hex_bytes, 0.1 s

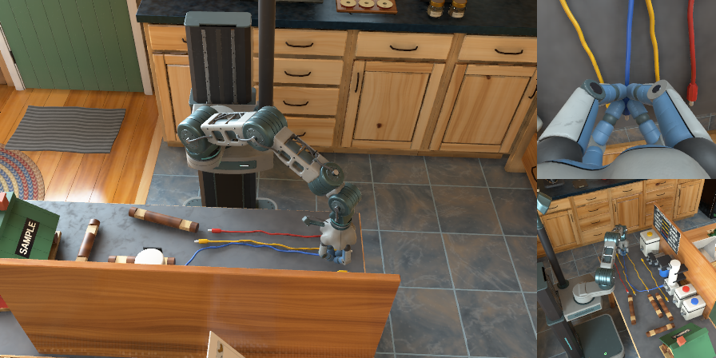R 219 1355 956, -1 100 0, 86 1 50, 7, tips 0 -11 158, 11 0 158, 0 15 155, -16 0 155. Base. Camera 1401, 1 73 68, 100 -1 0

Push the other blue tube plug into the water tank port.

8107D67947F67E281CFFF800800800800800800800800800800800800800800800
